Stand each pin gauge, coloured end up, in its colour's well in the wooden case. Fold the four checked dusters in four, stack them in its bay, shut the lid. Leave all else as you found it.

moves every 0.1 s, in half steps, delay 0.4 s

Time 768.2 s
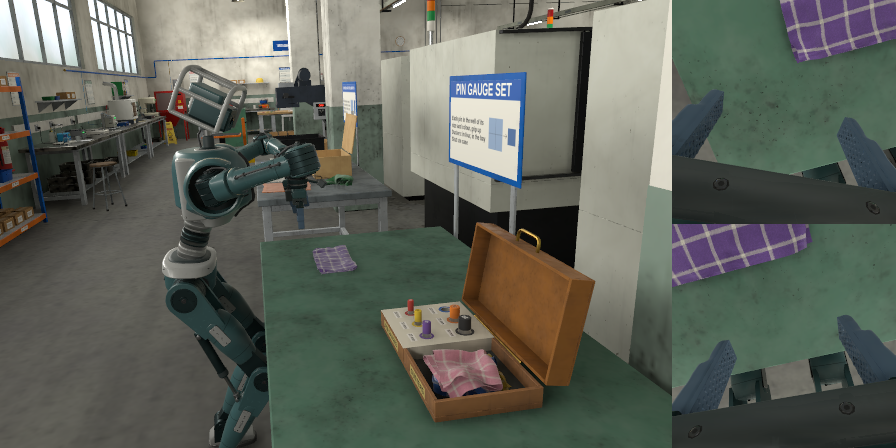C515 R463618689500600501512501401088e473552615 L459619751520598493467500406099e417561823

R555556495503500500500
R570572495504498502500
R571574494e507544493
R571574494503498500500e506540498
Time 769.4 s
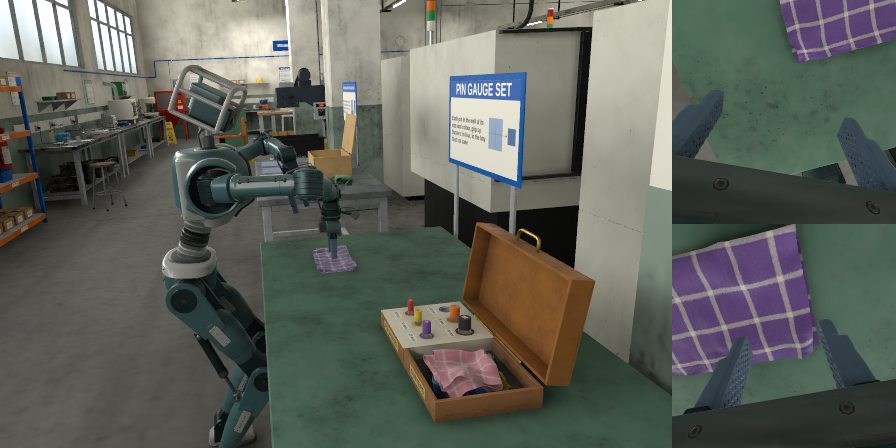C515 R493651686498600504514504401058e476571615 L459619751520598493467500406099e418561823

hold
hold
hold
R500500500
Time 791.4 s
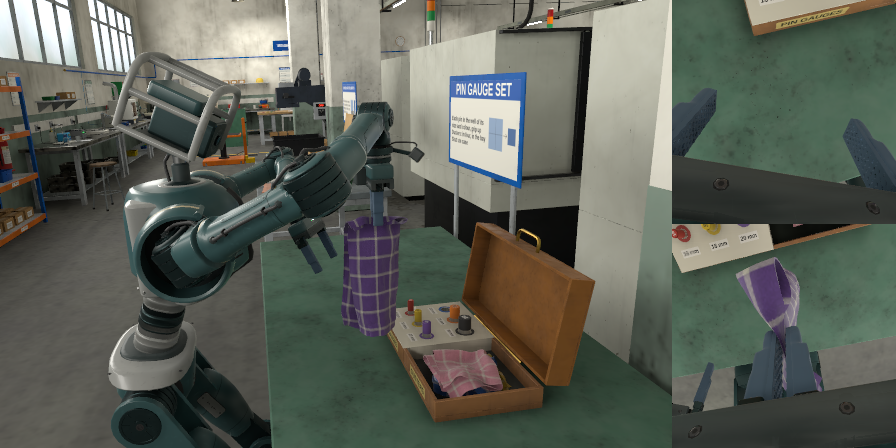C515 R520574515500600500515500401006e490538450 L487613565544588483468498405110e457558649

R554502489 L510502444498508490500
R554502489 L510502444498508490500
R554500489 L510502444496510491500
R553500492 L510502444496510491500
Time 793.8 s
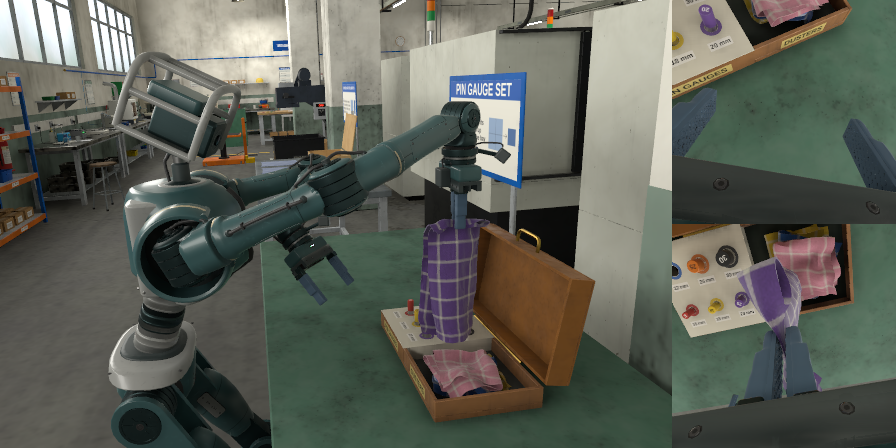C515 R558575507500600500515500401006e498543469 L493615526557574465448500414110e481560616

hold
hold
hold
hold
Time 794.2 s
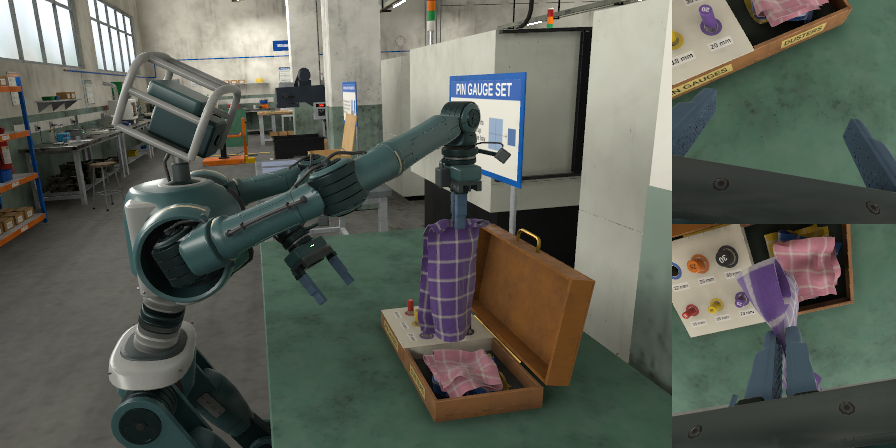C515 R558575507500600500515500401006e498543469 L493615526557574465448500414110e481560616

hold
hold
hold
hold
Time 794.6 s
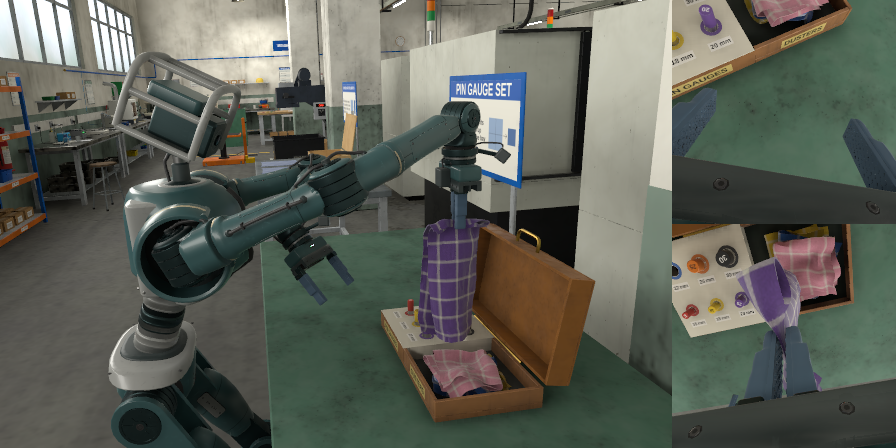C515 R558575507500600500515500401006e498543469 L493615526557574465448500414110e481560616

hold
hold
hold
hold
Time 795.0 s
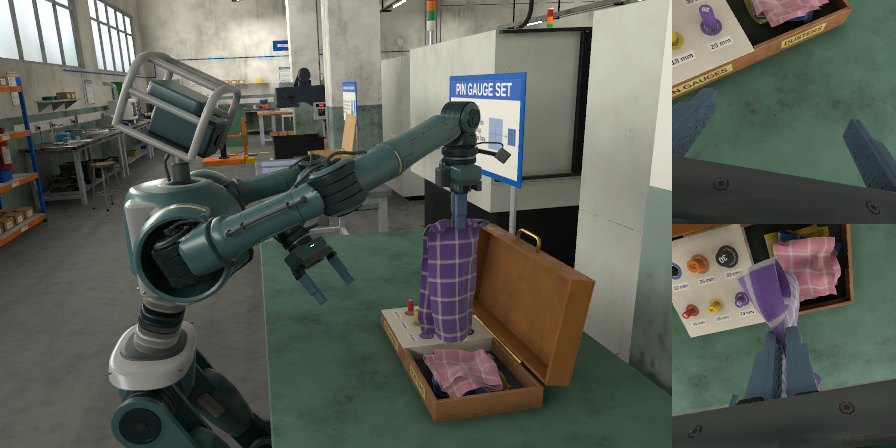C515 R558575507500600500515500401006e498543469 L493615526557574465448500414110e481560616

hold
hold
hold
hold
R504506509
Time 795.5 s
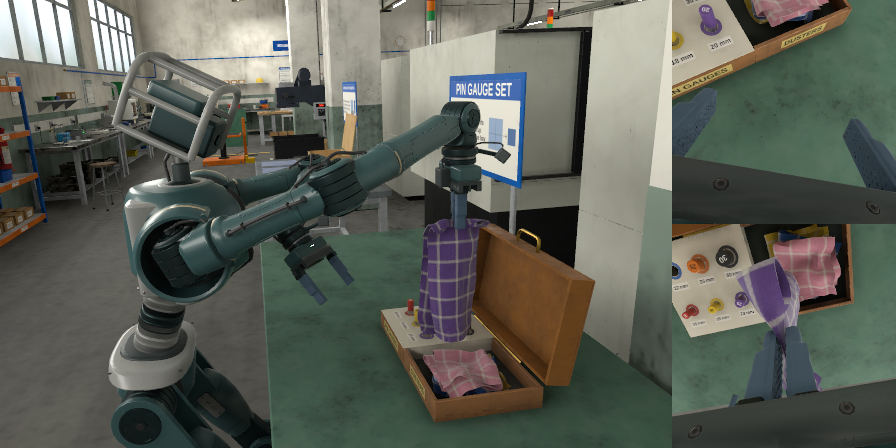C515 R558575507500600500515500401006e498543469 L493615526557574465448500414110e481560616

R507514517
R508518521
R508518521
R508516521
R508516521
R508518521
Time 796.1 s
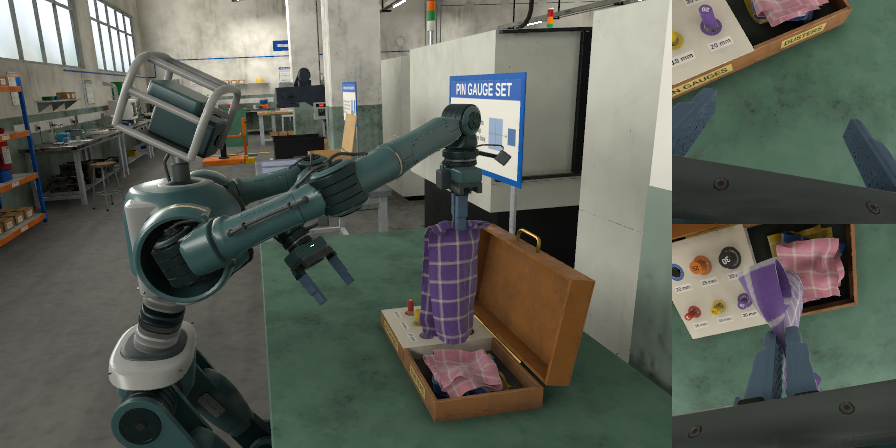C515 R559578511500600500515500401006e498544472 L493615526557574465448500414110e481560616

R507518520499498498500
R506518508
R504520495500500500500
R504522488
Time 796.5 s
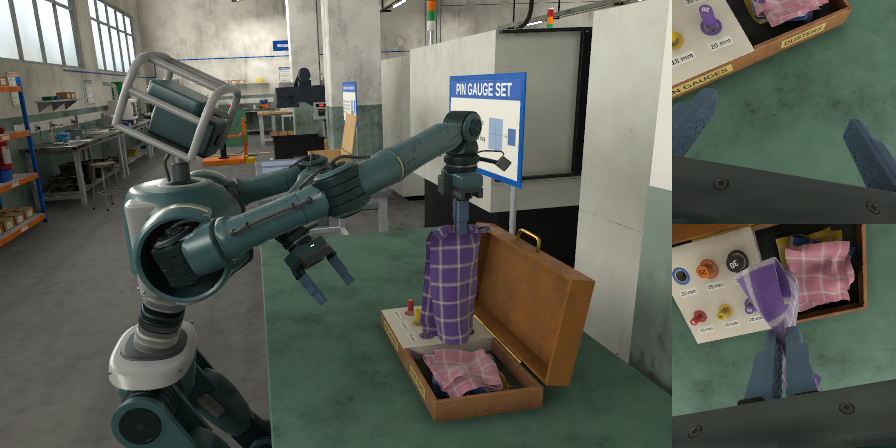C515 R561581515500600500515500401006e499546477 L493615526557574465448500414110e481560616

R504520485
R505516482
R503510476503500500500
R503508473
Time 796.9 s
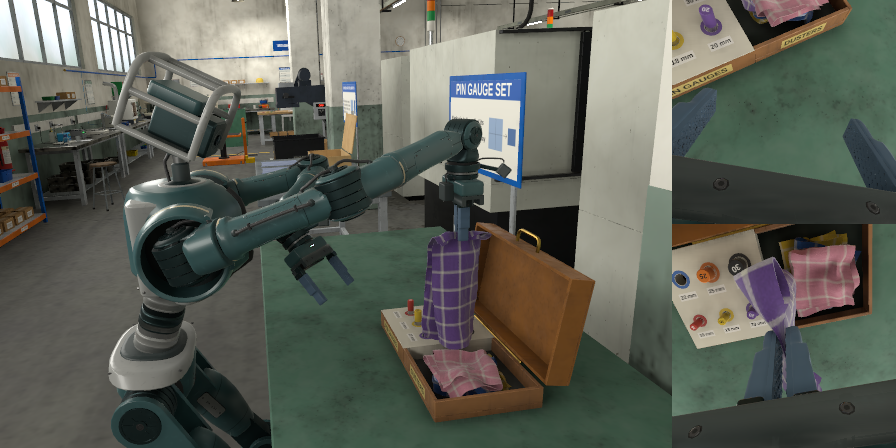C515 R562585515500600500515500401006e500548476 L493615526557574465448500414110e481560616

R503508473503500500500
R503510476503500500500
R502510474503500500500
R503510473503500500500
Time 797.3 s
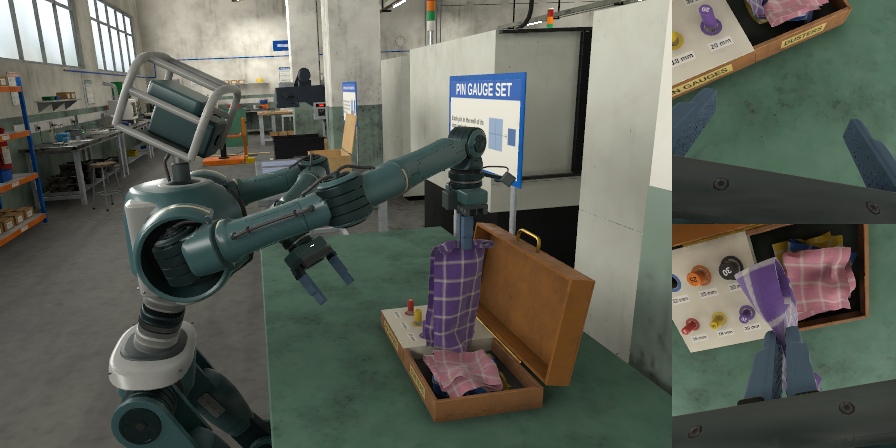C515 R562588510500600501515501401006e500550471 L493615526557574465448500414110e481560616

R503512473503500500500
R503514473503500500500
R503514473506500501500
R503512473
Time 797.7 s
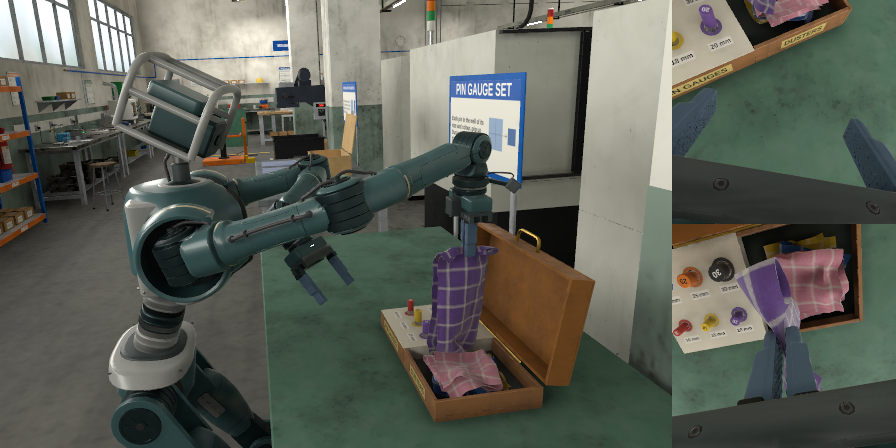C515 R563591504500600504515504401006e500551466 L493615526557574465448500414110e481560616

R503512473503500500500
R502512474503500500500
R502514474503500500500e494502477
R503516473503500500500
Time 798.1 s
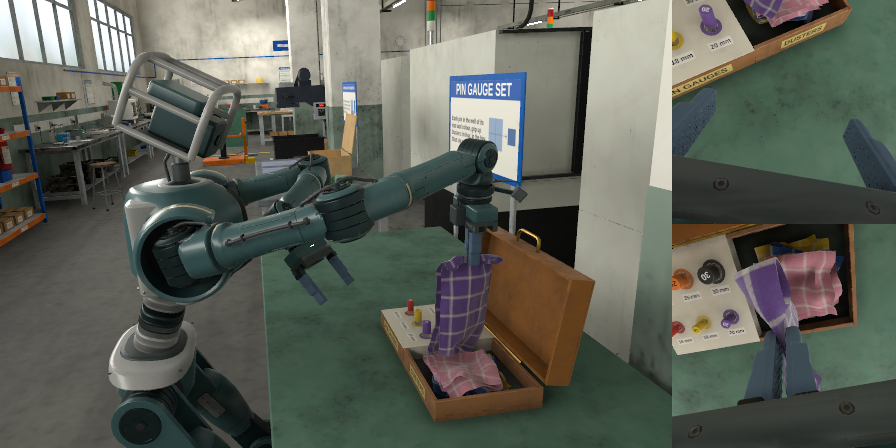C515 R564593499499600506515507401006e500553460 L493615526557574465448500414110e481560616

R503518473503500500500
R504522471504500502500
R504522471506500501500
R505520472
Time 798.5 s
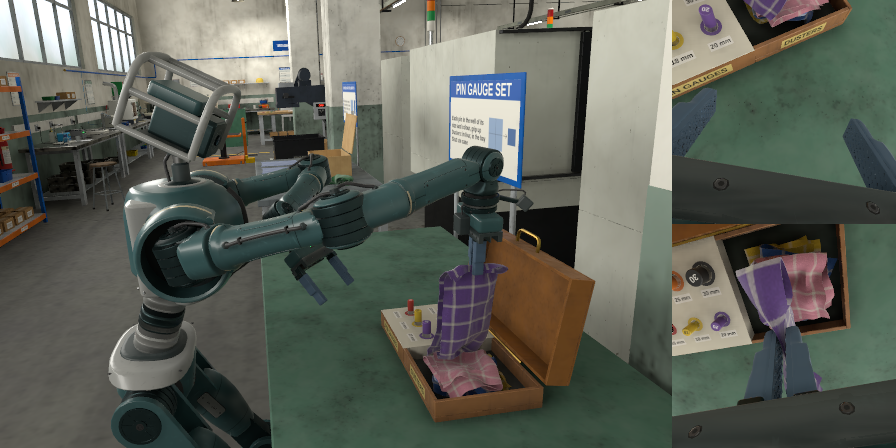C515 R564596493499600508515509402006e499554456 L493615526557574465448500414110e481560616

R503518473503500500500
R503520473503500500500
R502520472504500499500
R503522473
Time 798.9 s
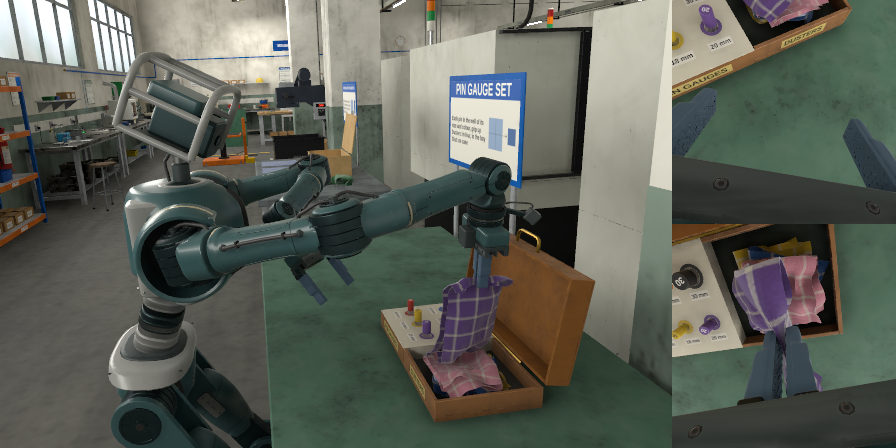C515 R565601487498599512515512402006e498557451 L493615526557574465448500414110e481560616

R504524475503498500500
R503526476
R503524476503500500500
R503524476
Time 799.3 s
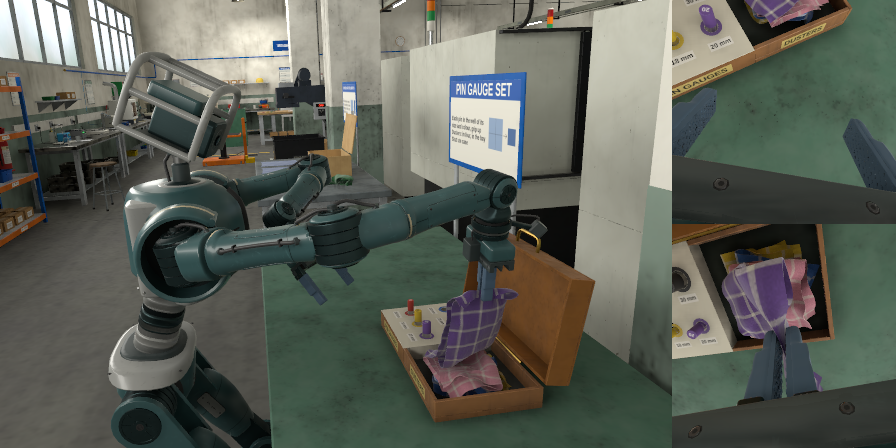C515 R565605481498599514515514402006e497559447 L493615526557574465448500414110e481560616

R504526475503500500500
R504526475
R503524476503500500500
R501526477
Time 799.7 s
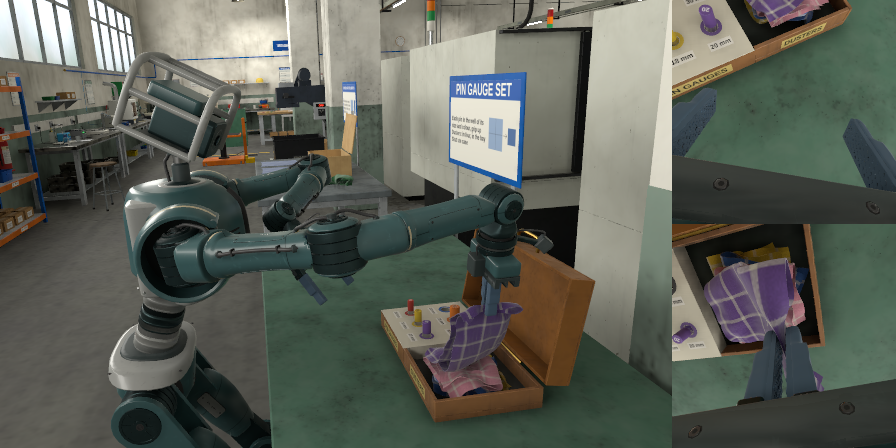C515 R566610476498599516515516402006e496562444 L493615526557574465448500414110e481560616

R502526479503500500500
R503526481
R503526483503500500500
R502522486e499520496
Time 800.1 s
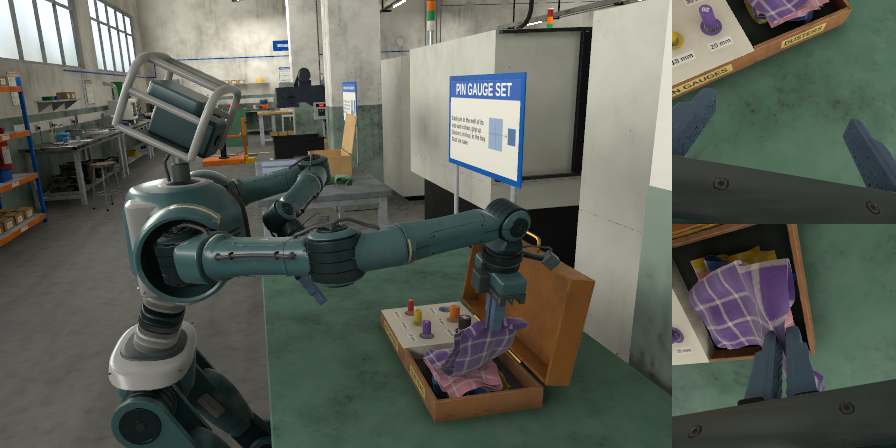C515 R566617471497598517515517403006e495565442 L493615526557574465448500414110e481560616

R500518490e502538496
R500516490502500499500e500558497 Le500500500
R500512490e499550498
hold
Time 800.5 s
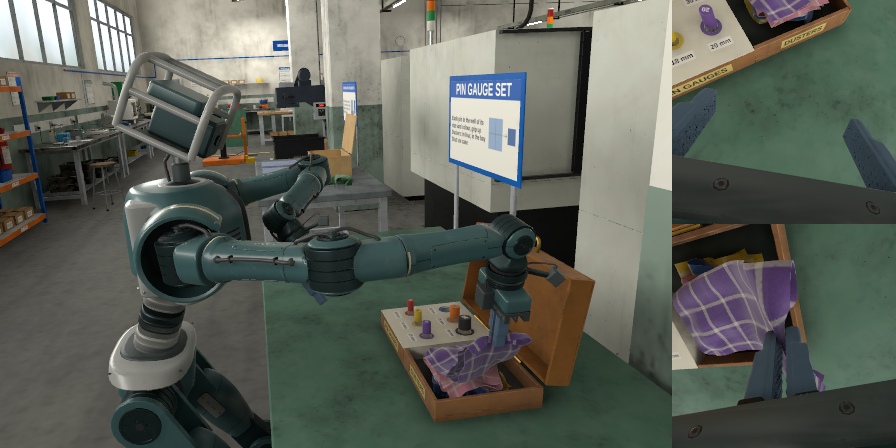C515 R567621468497598519515519403006e495569441 L493615526557574465448500414110e481560616

R500500500500500500500
hold
hold
R500500497
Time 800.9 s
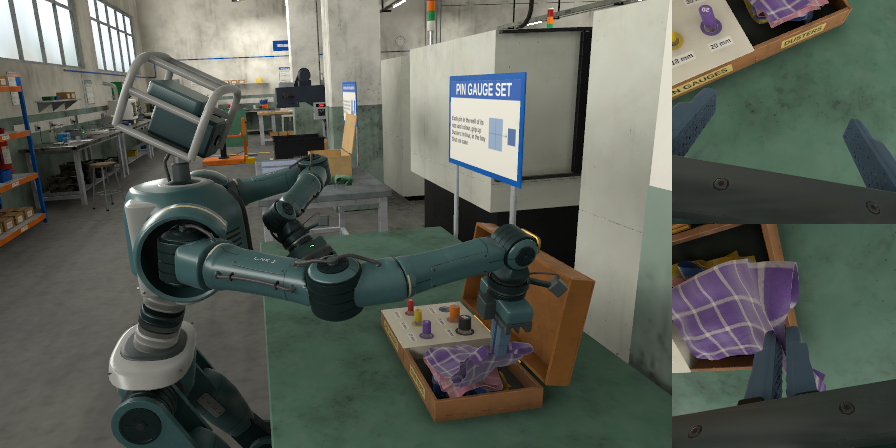C515 R567624466498598519515520403006e495577441 L493615526557574465448500414110e481560616

R499500496501502502500e502508503
hold
R500502500500500500500
hold
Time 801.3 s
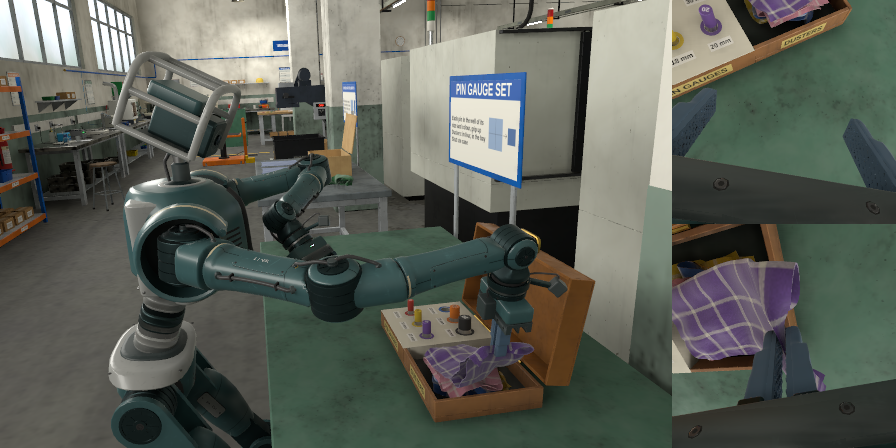C515 R567624466497598519515520403006e495577441 L493615526557574465448500414110e481560616

hold
hold
hold
R499498508497500500500
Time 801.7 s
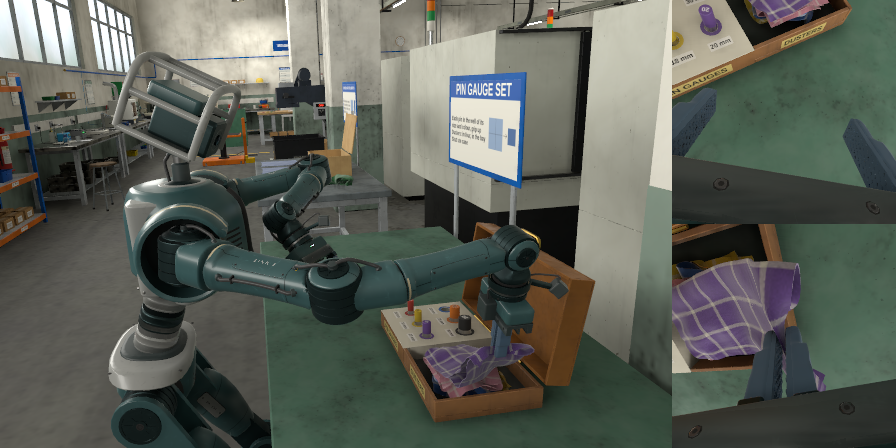C515 R567624465497598520515520403006e495578441 L493615526557574465448500414110e481560616

R497496519492500499500
R497494524489500498500
R497494524489500498500
R497494524490500500500
R497494524490500500500
R496494525489500498500
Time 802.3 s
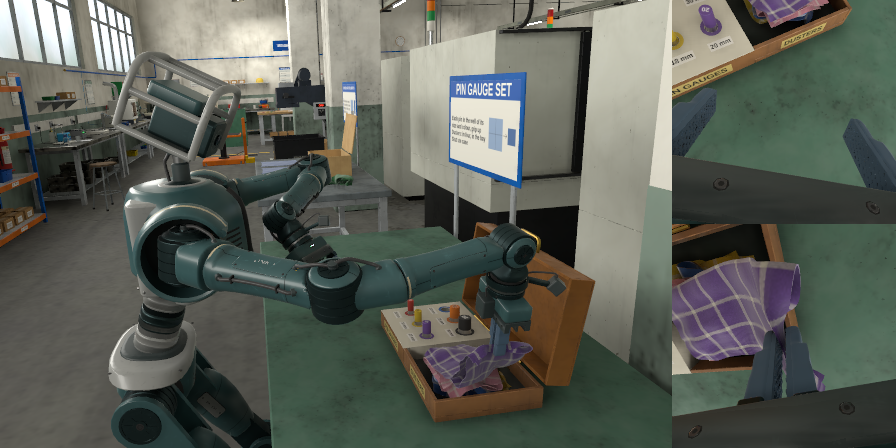C515 R566623468498599515515515402006e496578442 L493615526557574465448500414110e481560616

R496492525489500498500
R496492525489500498500
R496492525487500499500
R494494526486500498500
